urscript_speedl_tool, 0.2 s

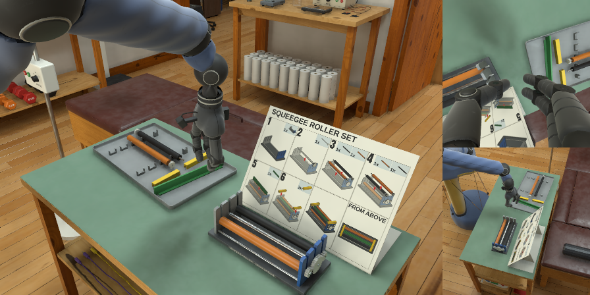R -43 561 880, -6 99 15, -38 -16 91, 24, tips 0 -24 176, 15 23 178, -15 22 178. Base. Camera 1548, -1 51 86, 100 1 0

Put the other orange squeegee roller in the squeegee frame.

speedl(in_tool([0.042, 0.224, 0.030, 0.21, 0.19, -1.31]), a=5)
rq_move(215)
set_thumb([0.000, 0.000, 0.000])
set_index([0.000, 0.000, 0.000])
set_middle([0.000, 0.000, 0.000])
set_base([0.000, 0.000, 0.00])
